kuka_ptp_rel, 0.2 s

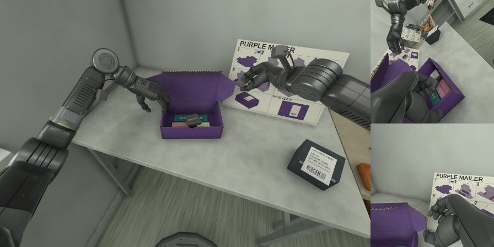R joints 81 56 -72 107 50 -48 87, 598 -178 218, 31 57 -76, 94 -28 18, 31, tips 15 24 124, 21 70 126, 4 70 125, -13 71 121, -27 73 110. L joints 61 29 -34 82 86 -90 -60, 540 138 132, 14 -10 -99, 6 99 -9, 42, tips 15 -18 124, 21 -75 125, 4 -75 126, -13 -75 122, -28 -78 109. Torso joints 256. Base. Head 3 44. Camera 110 3 543, 67 4 -75, 5 -100 0

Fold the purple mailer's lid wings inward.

R: PTP_REL {A1 1.03, A2 1.06, A3 -1.73, A4 -0.27, A5 4.25, A6 3.73, A7 -9.62}
R: GRIP(31.1)
L: PTP_REL {A1 -1.84, A2 2.38, A3 2.56, A4 3.51, A5 -0.34, A6 2.60, A7 7.13}
L: GRIP(41.8)
